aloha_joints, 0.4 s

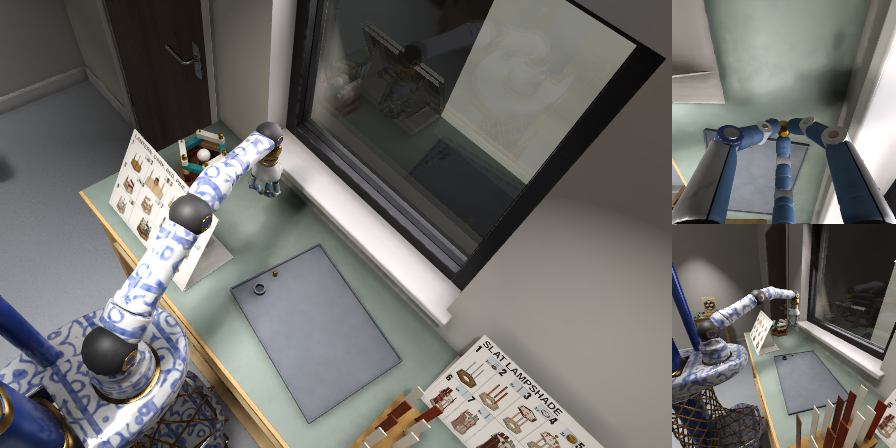R joints -20 60 -5 39 5 80 45, 666 196 193, 0 1 -100, 87 -48 0, 11, tips 0 -13 146, 11 6 146, -13 7 146. Torso joints 586. Base. Camera 64 -476 1423, 47 30 -83, 71 -69 15
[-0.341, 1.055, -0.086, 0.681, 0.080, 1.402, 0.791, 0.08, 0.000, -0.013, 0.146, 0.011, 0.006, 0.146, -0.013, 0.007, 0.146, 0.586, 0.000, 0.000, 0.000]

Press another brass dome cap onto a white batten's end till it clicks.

[-0.341, 1.059, -0.086, 0.674, 0.080, 1.406, 0.791, 0.00, 0.000, -0.010, 0.145, 0.006, 0.004, 0.144, -0.009, 0.004, 0.144, 0.586, 0.001, 0.073, 0.000]
